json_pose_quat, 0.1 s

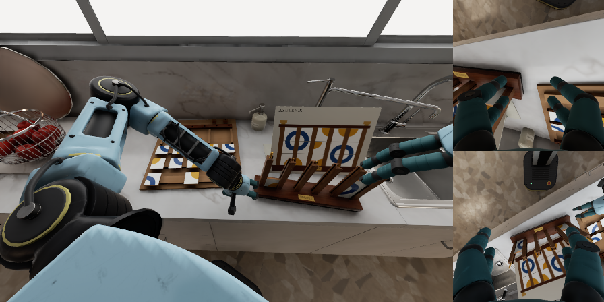R 380 -159 1306, 0 0 -100, 0 100 0, 112, tips 19 -66 131, 19 66 131, -19 66 131, -19 -66 131. L 373 125 1011, 35 -14 -93, -30 92 -26, 67, tips 18 41 131, 19 -41 131, -19 -41 131, -19 41 131. Base. Head 32 49. Camera 120 41 1531, 56 35 -75, 52 -85 0
{"right": {"position": [0.380, -0.159, 1.306], "rotation": [0.001, 0.000, -1.000, -0.001], "gripper": 0.112, "thumb": [0.019, -0.066, 0.131], "index": [0.019, 0.066, 0.131], "middle": [-0.019, 0.066, 0.131], "ring": [-0.019, -0.066, 0.131]}, "left": {"position": [0.373, 0.125, 1.011], "rotation": [0.162, -0.174, 0.966, -0.104], "gripper": 0.067, "thumb": [0.018, 0.041, 0.131], "index": [0.019, -0.041, 0.131], "middle": [-0.019, -0.041, 0.131], "ring": [-0.019, 0.041, 0.131]}, "base": [0.000, 0.000, 0.000], "head": [0.550, 0.849]}

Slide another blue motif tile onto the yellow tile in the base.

{"right": {"rotation": [0.001, 0.000, -1.000, 0.000]}, "left": {"position": [0.347, 0.206, 1.012], "rotation": [0.013, -0.063, 0.997, -0.036], "index": [0.019, -0.042, 0.131]}}
